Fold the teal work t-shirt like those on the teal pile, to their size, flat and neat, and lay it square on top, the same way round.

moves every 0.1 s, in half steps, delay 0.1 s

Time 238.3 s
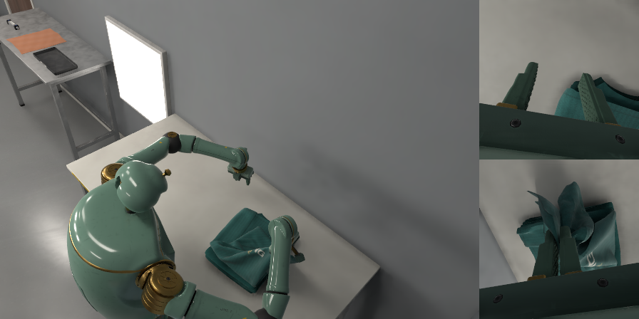C543 R561799443518596520434527430004e537776368 L527829561515596526588499452051e446766556

R493498546501490498500 B500501475
R493498546500490500500 B500500475
R493498545502490501500 B500500475
R496500543500492500500e504508545 B500501476
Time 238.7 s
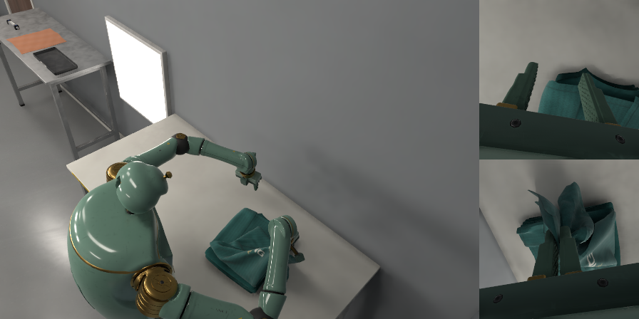C543 R561799443518596519434526429004e534776369 L536829553516596525584499446051e455766554

R493498545501492498500 B501501477
R493498545500492500500 B501500477
R494498543500492500500 B500500477
R494500538500492500500 B500500478
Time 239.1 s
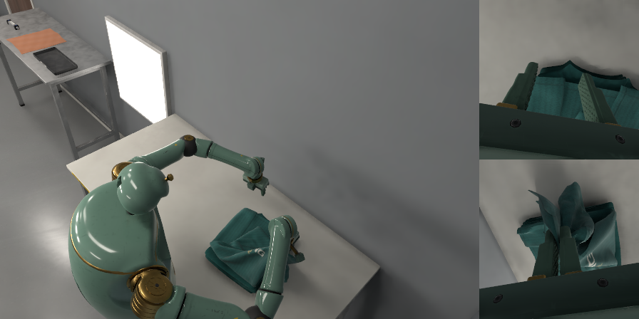C543 R561799443518596519434526430004e531777371 L544829546518596523580499441051e464766552

R493498540503492499500 B500501478
R495498541503492499500 B500501479
R496498539500492500500 B500500480
R494498536500492500500 B500500480
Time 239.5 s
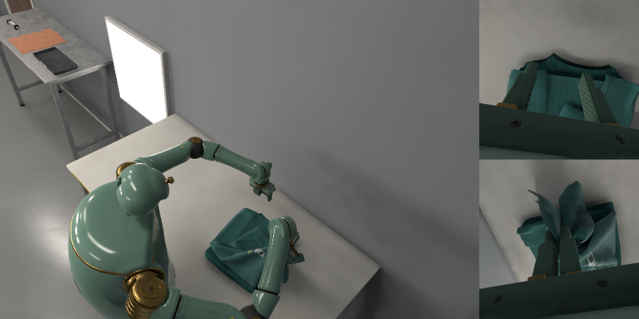C543 R561799443518596520434527430004e527777371 L551829538520596522577499436051e471766549

R495498535500492500500 B500500480
R495498535500492500500 B501501481
R495498535501494498500 B501501482
R496498533501494498500e498506532 B500500483
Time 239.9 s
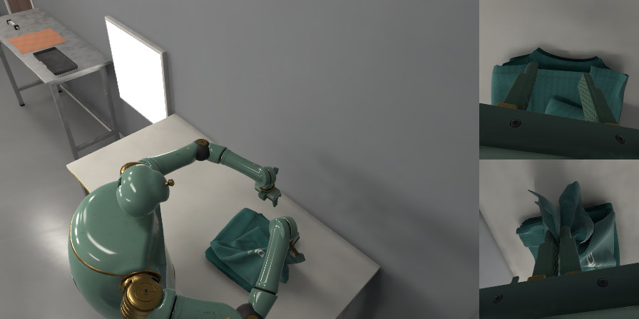C543 R561799443518596520434527429004e525777372 L557829531521595521573499431051e478766547

R495498530500494500500 B500500483
R494498528500494500500 B500500484
R495500528500494500500 B500500485
R495500528500494500500 B500500485
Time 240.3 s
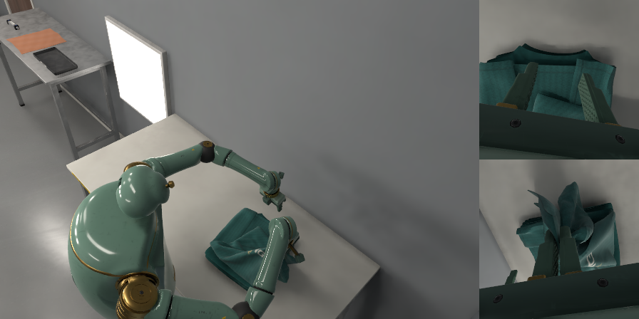C543 R561799443518596519434527429004e522777374 L561829524522595520569499428051e484766544

R496498526 B500501486
R498498523503496499500 B500501487
R495498524501494498500 B500500488
R496498522500496500500 B500500488
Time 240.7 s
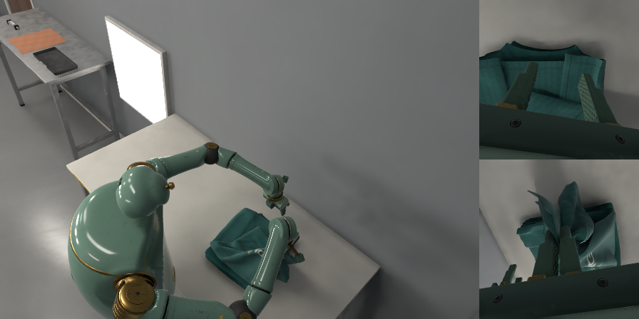C543 R561799443519596520434527430004e519777375 L565829519523596519567499425051e488766541

R497498518500498500500 B500500489
R498498516500496500500 B500500490
R497498518500496500500 B500500491
R496498516 B501500492
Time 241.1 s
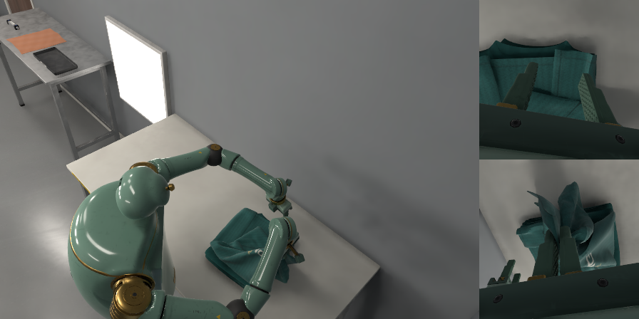C543 R561799443518596519435527429004e518776375 L568829514523596519564499423051e492766539

R497498514500498500500 B501500493
R498500512 B500500493
R498500510500498500500 B500501494
R497498507 B500501495
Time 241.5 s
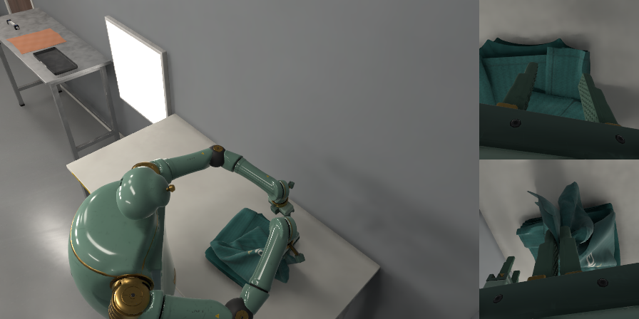C543 R561799443518596519434527430004e517776376 L570829511523596518563499422051e494766538

R497498507502498501500 B500500496
hold
R499498502 B500500498
hold
